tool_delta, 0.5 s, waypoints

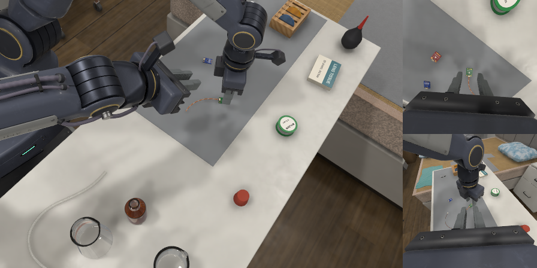R 32 520 388, 63 57 52, 64 0 -77, 16. L 136 673 473, 0 100 0, -10 0 -99, 36. Camera 1517, 9 88 46, 99 -10 0

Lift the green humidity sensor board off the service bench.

R500500500 L500498531499499499500
